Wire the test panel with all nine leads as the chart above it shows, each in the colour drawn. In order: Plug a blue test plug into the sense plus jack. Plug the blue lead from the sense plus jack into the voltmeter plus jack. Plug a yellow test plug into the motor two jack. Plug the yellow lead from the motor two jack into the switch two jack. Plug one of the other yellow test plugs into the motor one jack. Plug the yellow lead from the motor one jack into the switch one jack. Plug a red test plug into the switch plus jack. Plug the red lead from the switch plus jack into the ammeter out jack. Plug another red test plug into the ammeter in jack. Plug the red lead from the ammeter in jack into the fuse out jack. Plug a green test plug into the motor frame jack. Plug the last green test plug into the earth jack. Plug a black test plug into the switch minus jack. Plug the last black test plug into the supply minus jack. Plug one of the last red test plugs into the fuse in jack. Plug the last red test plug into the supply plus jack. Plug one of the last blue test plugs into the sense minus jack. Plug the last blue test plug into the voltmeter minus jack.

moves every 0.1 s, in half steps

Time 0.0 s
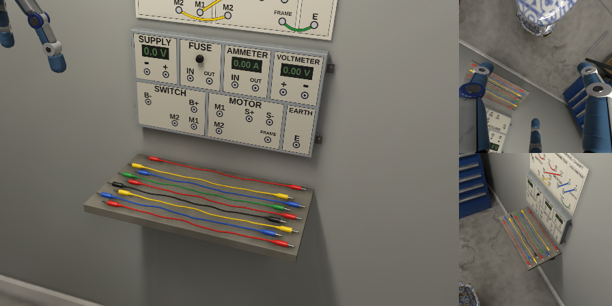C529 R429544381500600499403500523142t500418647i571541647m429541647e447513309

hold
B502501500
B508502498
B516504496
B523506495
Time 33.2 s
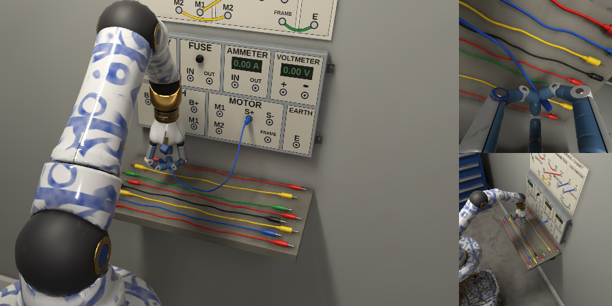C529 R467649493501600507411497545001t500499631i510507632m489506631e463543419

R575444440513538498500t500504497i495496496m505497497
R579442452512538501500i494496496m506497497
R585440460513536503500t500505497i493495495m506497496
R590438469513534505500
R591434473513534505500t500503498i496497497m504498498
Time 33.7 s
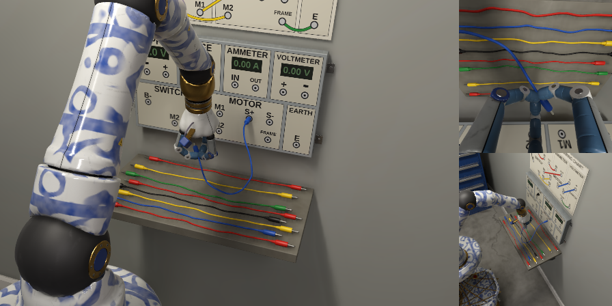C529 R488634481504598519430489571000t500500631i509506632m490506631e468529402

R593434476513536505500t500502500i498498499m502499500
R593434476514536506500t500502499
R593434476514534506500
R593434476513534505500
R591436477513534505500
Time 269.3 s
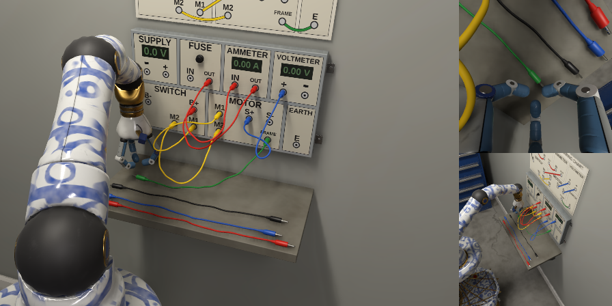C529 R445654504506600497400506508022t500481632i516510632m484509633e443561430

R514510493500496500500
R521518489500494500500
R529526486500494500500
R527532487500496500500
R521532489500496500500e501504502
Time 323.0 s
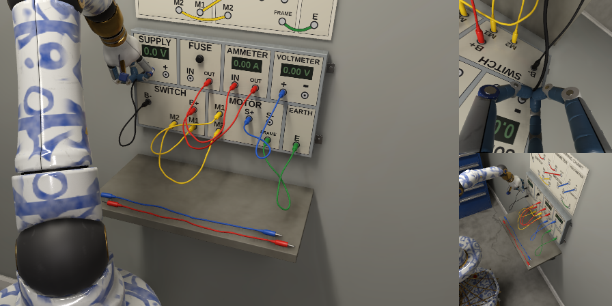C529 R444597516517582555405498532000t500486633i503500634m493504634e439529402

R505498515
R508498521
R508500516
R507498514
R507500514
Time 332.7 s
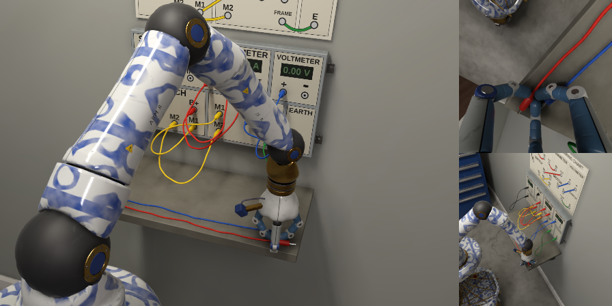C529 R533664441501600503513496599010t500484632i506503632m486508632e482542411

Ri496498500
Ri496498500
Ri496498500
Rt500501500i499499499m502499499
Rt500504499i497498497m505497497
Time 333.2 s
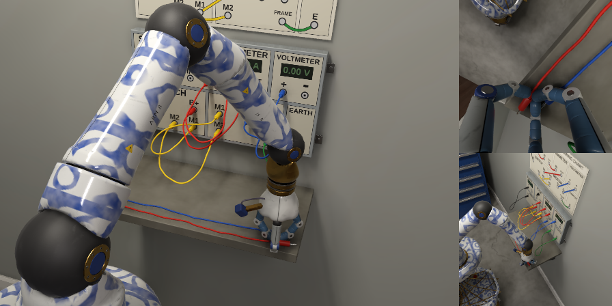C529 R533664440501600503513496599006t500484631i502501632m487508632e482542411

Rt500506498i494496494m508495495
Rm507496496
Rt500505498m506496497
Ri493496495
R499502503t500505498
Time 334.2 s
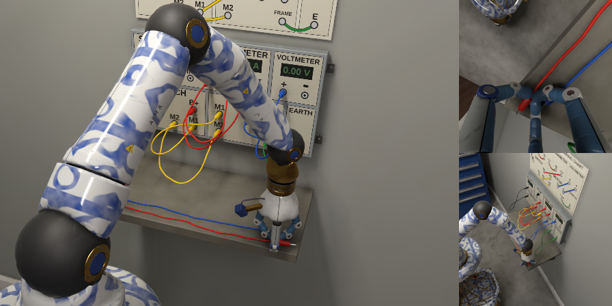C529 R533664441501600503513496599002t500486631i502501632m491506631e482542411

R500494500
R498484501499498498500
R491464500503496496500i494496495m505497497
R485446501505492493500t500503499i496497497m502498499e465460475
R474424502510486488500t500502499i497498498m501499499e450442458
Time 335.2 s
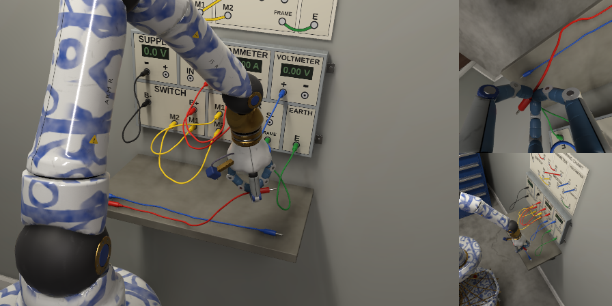C529 R517630444517596520481483597002t500486632i501501633m490506631e462521388

R432412520502466486500i492495493m507496495
R433416522499464485500
R433422527497462486500
R435428530496464487500
R438434537496464487500
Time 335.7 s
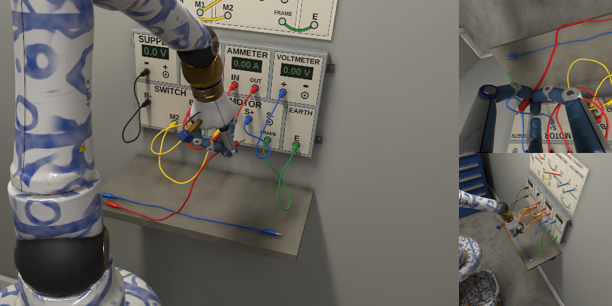C529 R500609451521594526449488585002t500487632i501501632m491506631e455514370

R437440540496462487500
R438446542494462487500
R441450543494462487500
R444460548494462487500
R443468553494462487500
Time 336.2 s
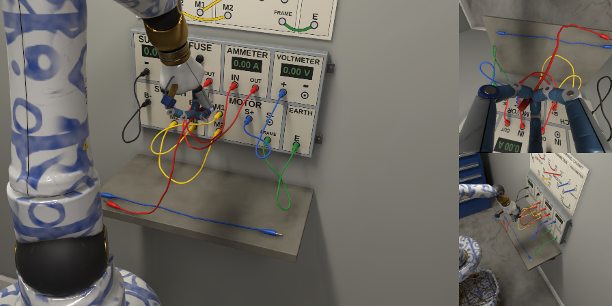C529 R486597462523593528425499566002t500487632i501501632m491506631e453514368

R445478556494464487500i492495494m506496496
R449486559495464485500t500504498i495496496m503498498
R453496563495464485500t500503499i496497497m503498499
R457508566496466484500
R466522571498470487500t500504498i495496496m504498498
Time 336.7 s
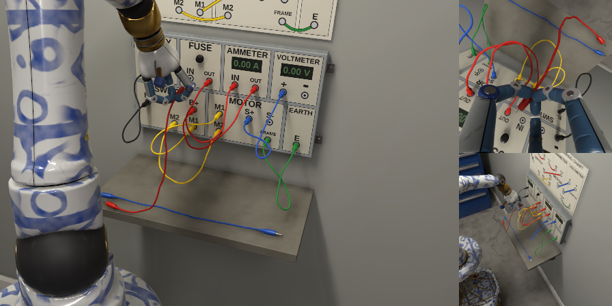C529 R472595480526591531408515535002t500486633i501502633m490506632e448517380

R477530571501476488500t500505497i494496495m505497496
R493532571501484493500i493495494m506496496
R507528568502492495500t500506496i492495493m507496495
R516522559t500507496i491494493e492530555
R518518549m507496495e495526545
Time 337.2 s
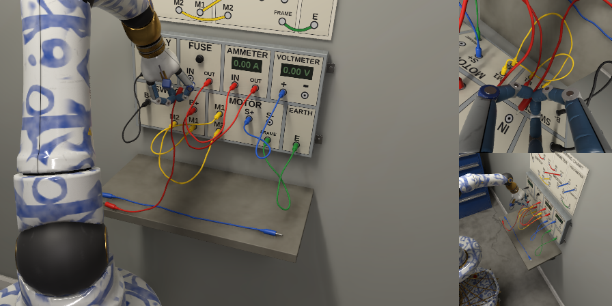C529 R471603497528590533405520526001t500487633i501501633m490506632e445524396

R515510535e500520531
R513506522
Rt500505497i493495495m505497497
R502500504t500503498i496497496m503498498
hold
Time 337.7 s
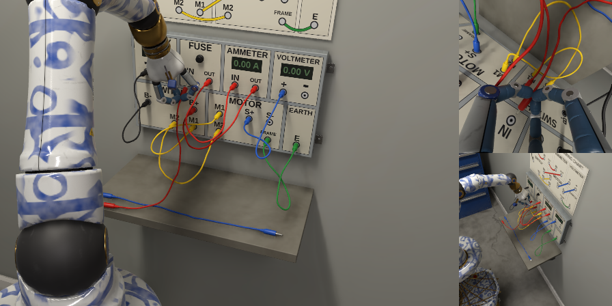C529 R473604501528590534405519526002t500487633i501502633m490506632e445527401

hold
hold
hold
R501496502
R503492505500498500500
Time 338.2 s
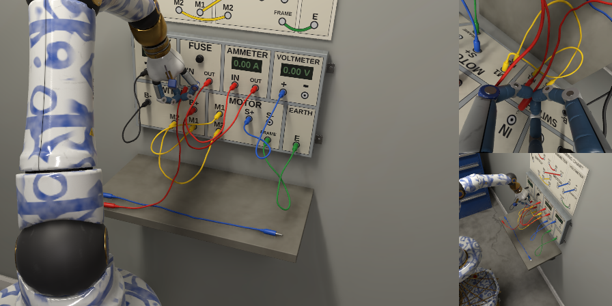C529 R473603501528590534405519526002t500487633i501502633m490506632e445527401

R504488512
R505486515
R504490516
R504496512
hold
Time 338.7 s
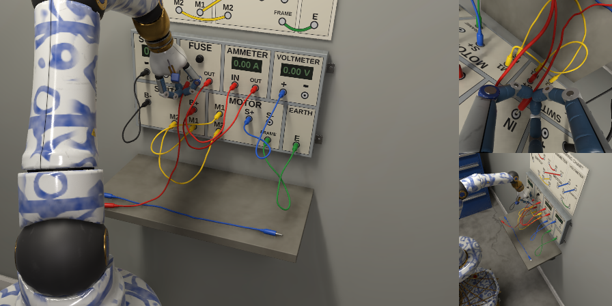C529 R474601504527590534405519525002t500487633i501502633m490506632e446529403

R501498502
hold
hold
R500500500
R501500502500498500500
R501502506
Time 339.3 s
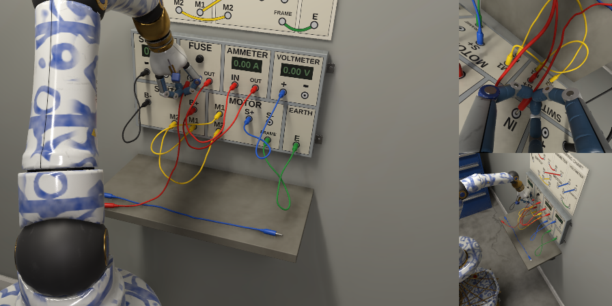C529 R475601505527590534405519524002t500487633i501502633m490506632e446529404

R502502508
R502502508
R501500506
R501500506
R501502506
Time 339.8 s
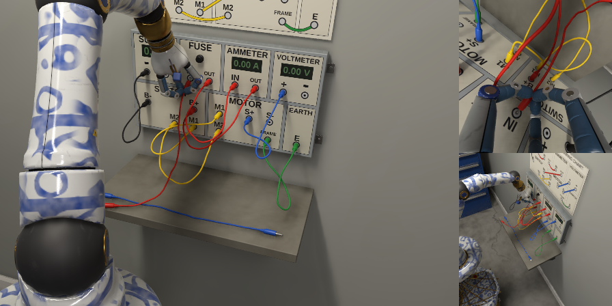C529 R475602507527590534405519524002t500487633i501502633m490506632e447531405

R501502506
R502502508
R499498498t500504498i495496496
hold
hold
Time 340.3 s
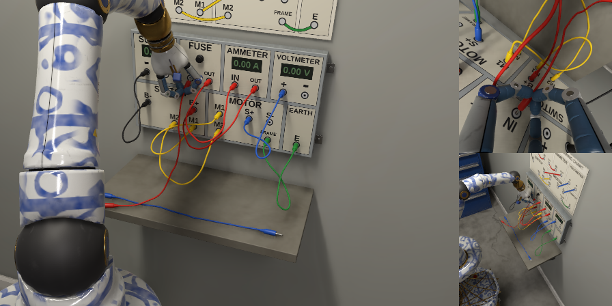C529 R475602507527590535405519525002t500487633i501502633m490506632e447531406

hold
hold
hold
R500496500504500498500
R499492498507498496500
R498486496513498496500
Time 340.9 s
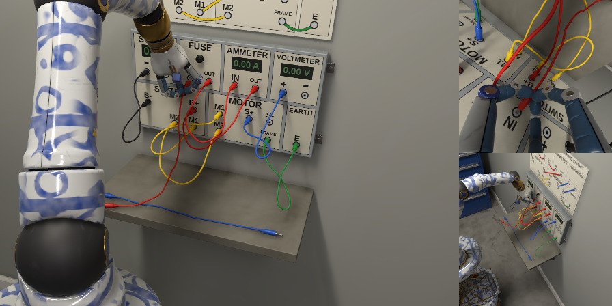C529 R475601507528589537405520525002t500487633i501502633m490506632e446530404

R499484498515496495500
R497484499518496496500
R498484501516498496500m504497498
R499486503513498496500t500505497i494495495m505497497
R498492505507498496500i493495494m506496496
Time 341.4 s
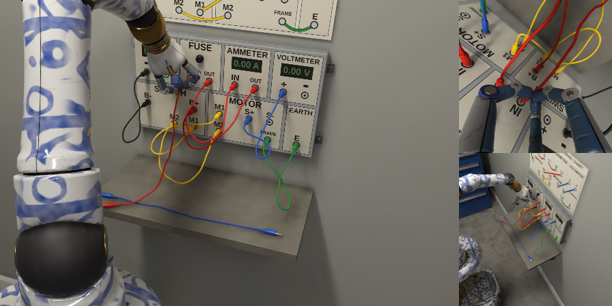C529 R474597507530582549405520525002t500487633i501502633m490506632e445525398

R500496504t500506496i492494493m507496495
R502498504502500499500i491494492
Rt500507496m508495494
hold
hold
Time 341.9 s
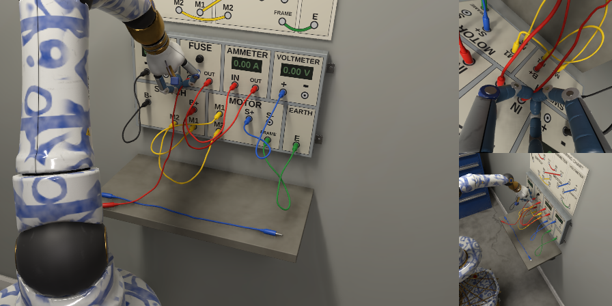C529 R474597507531581551405520525001t500487632i501502633m491506632e444525397

R502498504
R504498512m507496495
R506498517
R507498519
R507498514
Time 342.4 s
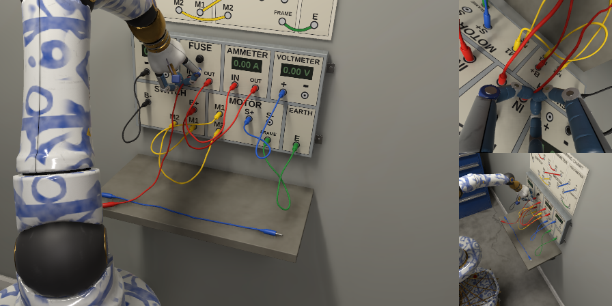C529 R475596509531581550405520525001t500488632i502502633m491506632e445526398

R507500514
R504500513
hold
hold
R504500509
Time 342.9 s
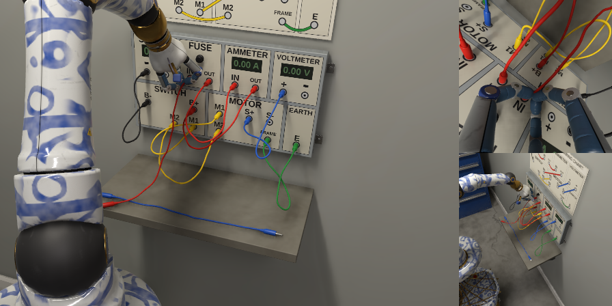C529 R475596510531581550405521525001t500488632i502502633m491506631e445526399

hold
hold
R503500510
hold
R504500512
hold
R504498513
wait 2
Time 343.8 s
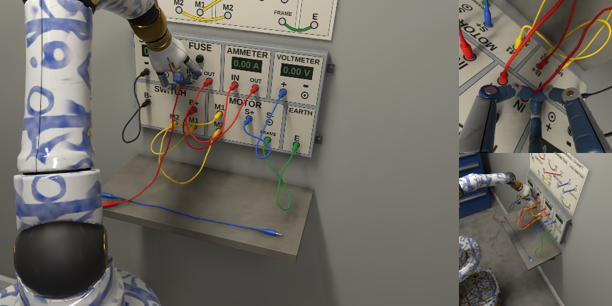C529 R475596510531581550405520525001t500488632i502502633m491506631e445527400

hold
hold
hold
R504500516
hold
R503502514
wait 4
Rt500505498i493495494m505496496
R502500513t500500499i502500497m500499498
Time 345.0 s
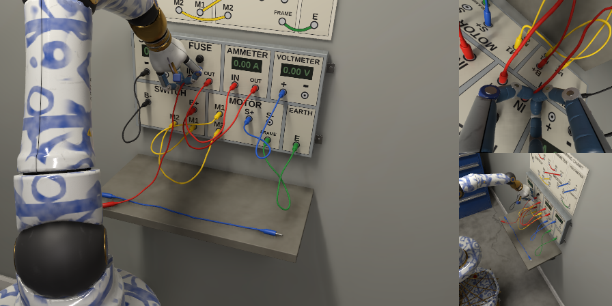C529 R475596510531581550406520526001t500488632i502502633m491506631e445527400

R501498506t500495501i511506500m494502501
R498492501t500493501i515508500m492504501
R494486487t500493502i516508501
R493484472496500502500t500494502i508504501
R489486456494498501500t500498501m499501501
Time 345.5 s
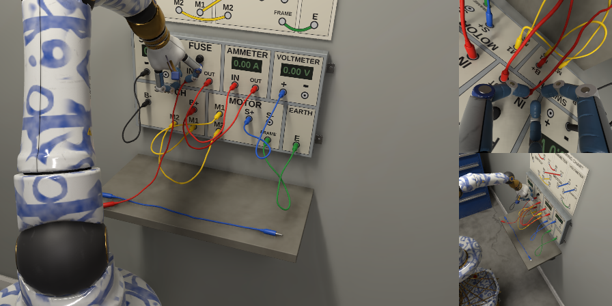C529 R474595509531581551405520525021t500481632i516509632m484509632e445525397

R486488445492496502500t500501500
R483492435489496501500t500501500
R482496428489496501500
R477502427487494500500
R469510424482490500500i499500500
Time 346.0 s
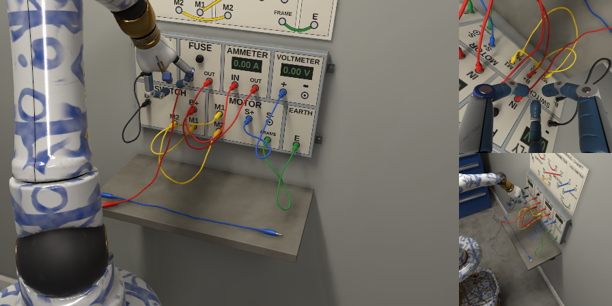C529 R469593490528585545404521520023t500480633i517510633m484510633e446518383

R458522425478484500500
R447534426475480499500
R439544427472476498500
R435550432471472496500
R437556444471470496500
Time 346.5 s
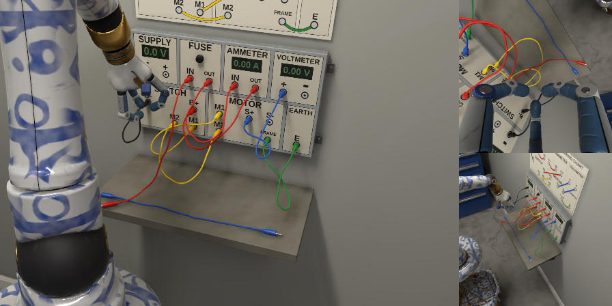C529 R456602471523592531403525496023t500480633i516510633m484510633e447516375

R439562459472468498500
R443570475475466499500
R446574486478466500500
R450576494478466500500
R453578499479466499500
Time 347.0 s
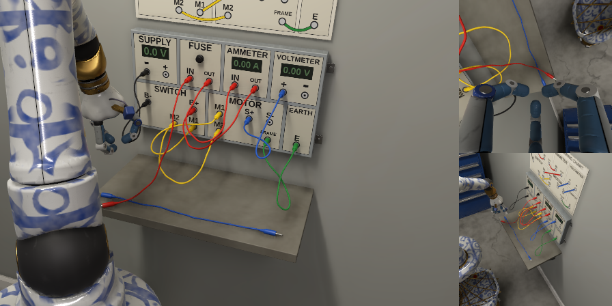C529 R441620464518597516410523463023t500480633i516510633m484510633e442519383

R456580502482466500500e471528559
R462582508485468501500e471532559
R469584513487472502500
R476584519491474500500
R483576520494478501500
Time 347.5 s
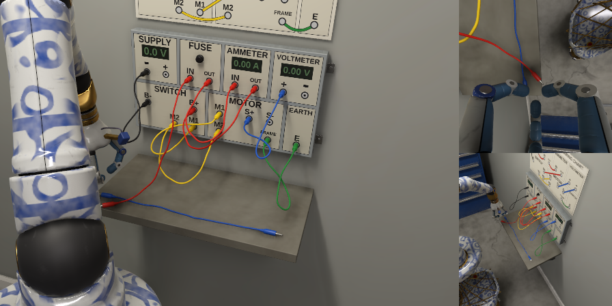C529 R432642466515599507424516437023t500480633i516510633m484510633e436528400

R487566518496482500500
R494546514498488501500
R496528509500492500500
R497512504
R498504501500498500500
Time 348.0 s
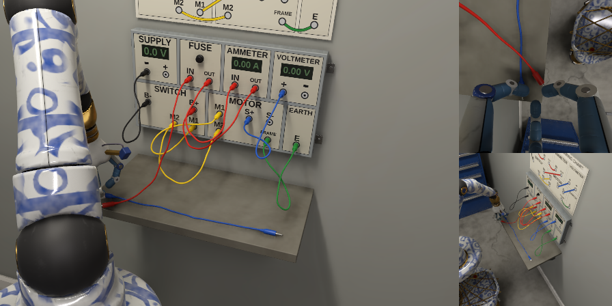C529 R429653469515599506431515429023t500480633i516510633m484510633e434534408

hold
hold
R507504501
R515510504500502500500
R525520505500504500500
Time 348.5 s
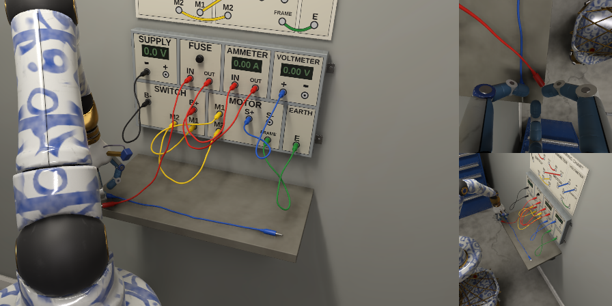C529 R430654470515599506431514429023t500480633i516510633m484510633e435535409

R528526506
R525530505501504502500
R522532505
R513526503
R504520500
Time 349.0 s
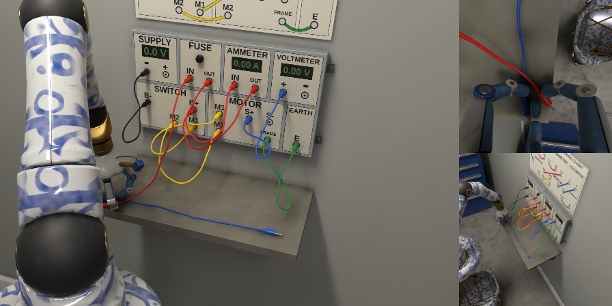C529 R437662471514599505429514431023t500480633i516510633m484510633e437539413

R500512500
R502508499
hold
hold
Rm499500501
hold
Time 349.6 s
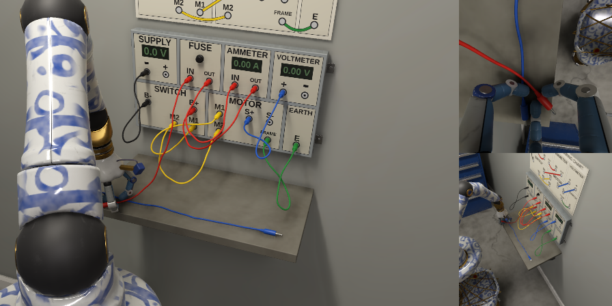C529 R436663471514599506429514431022t500480633i516510633m484510632e437539414

R502502499499500498500
hold
Rt500502500i499499500m500499501
Rt500505500i496497500m503498501
Rt500505500
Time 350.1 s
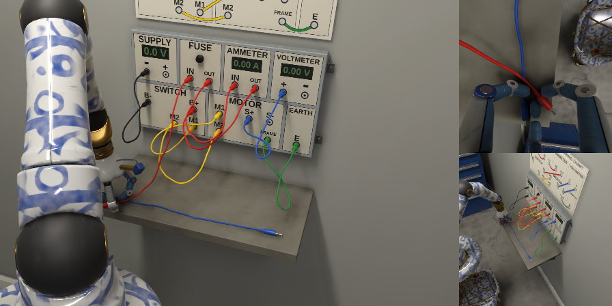C529 R437663471514599506429514431019t500482633i515509633m485509632e436540414

R500502500t500505500i496497500m504498501
Rt500504500i496497500m504498501
Rt500505500i500500499m499500501
Rt500505499i500501499m499501500
Rt500505499i500501499
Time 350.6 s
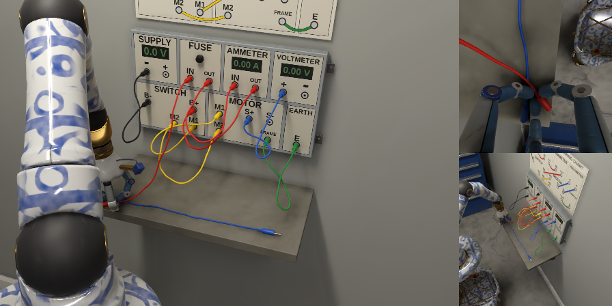C529 R437663471514599506429514431011t500490633i514507633m487507632e436540414

Rt500505500
R500502500t500504500
Rt500504500
Rt500505500
Rt500505500
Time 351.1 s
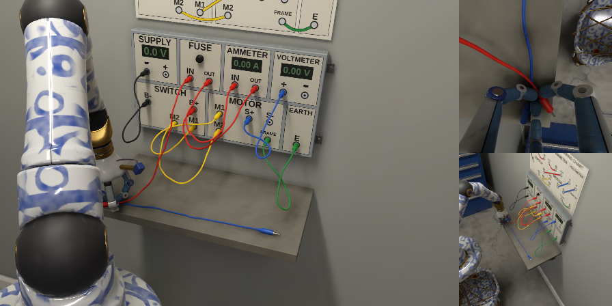C529 R437663471514599506429514431007t500496632i513508633m487508632e436540414

Rt500500499i499499499m500499500
Rt500502498i495497497m504497498
Rt500504496i492495495m507495496
Rt500506497i491495495m508495496
Rt500505497
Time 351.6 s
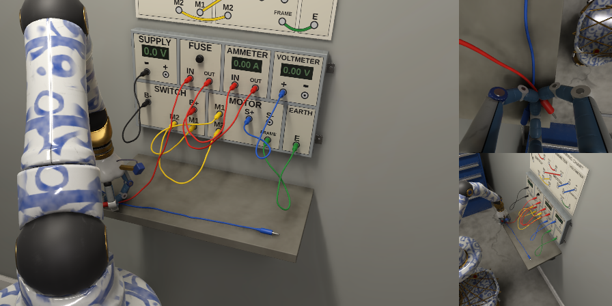C529 R437663471514599506429514431000t500498631i510507631m491505630e436540414

Rt500503499i496497498m503499499
R500502500t500504498i496496497m503498498
Ri495495496m504498497
Rt500505497i494495495m506497496
hold
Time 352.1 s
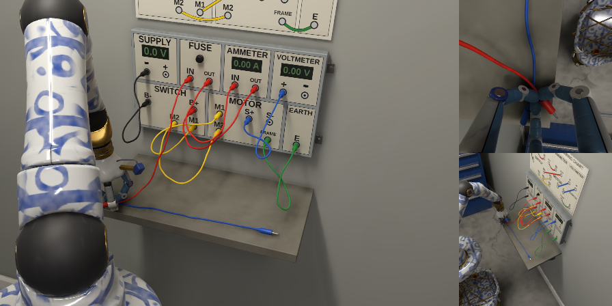C529 R437663471514599506429514431000t500499631i509507631m491505630e436540414

hold
R500498500
R500492500
R499482498503504501500
R499472498504508503500t500503498i496496497m503498498
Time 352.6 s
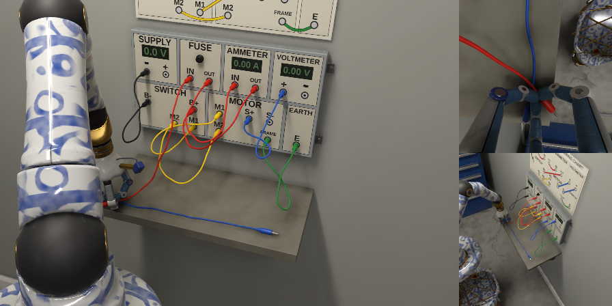C529 R437662471514599506428515432000t500499631i509507631m491506631e436539413

R501464497506514504500t500502500i498497499m501499500
R501458497509518504500
R501454497511524508500t500502499
R502454495513530509500t500503498
R504454496513534509500m503498498
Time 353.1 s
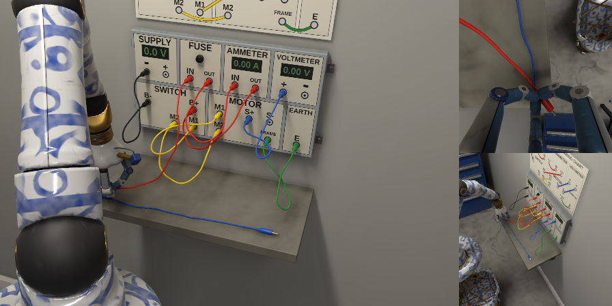C529 R437651471511599513416516448001t500498632i510507633m490506632e438531405

R504454496512536510500i496497497
R506454495510538511500t500504498i495496497m504498498
R505456493510538511500t500504497i495496496m505497497e498476461
R504456491509538509500t500505496i494495495m506497496
R505456493507538510500t500506496i493495495m507496496
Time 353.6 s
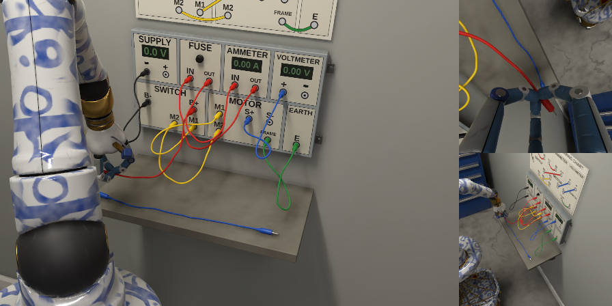C529 R438639469507598520403511480000t500499632i509507632m490506632e439524395

R508456494505538511500t500506496i492494494m507496495
R507456492505538511500
R507456492507538510500
R508458494507538510500
R507460496505538511500
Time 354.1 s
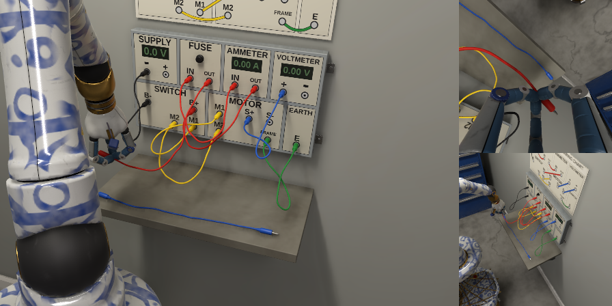C529 R440628468506597524401502515000t500499632i509506632m491506631e441520386

R506462499504538512500
R508462503504538512500
R509464504505538511500
R510464506504538512500
R510466506504536512500
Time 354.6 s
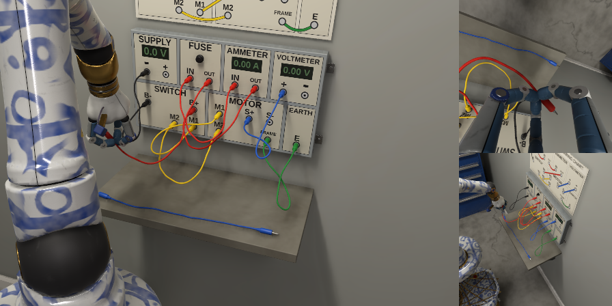C529 R441619468505596526411492545000t500499632i509506632m491506631e443518380

R511466508504538512500t500504497i495496496m504497497
R509466509504538513500t500503498i496496497m504497498
R508466507504538513500i497497497m503498498
R511466508504538512500i496496497m504497498
R511466508504538512500t500504497i495496496m505497497
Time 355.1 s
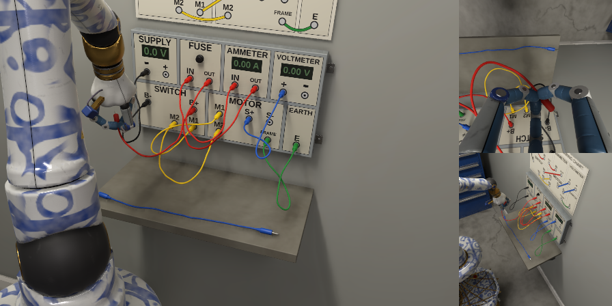C529 R444609470503596528436480574000t500499632i509506633m491506632e444517377

R510466511504538512500t500505496i494495495m506496496
R512470514504536513500t500506496i493495494
R513474522507536514500t500505496i494496495
R518480536508534516500t500504497i495496496m505497497
R520484548511534517500t500504498i496496497m504497498
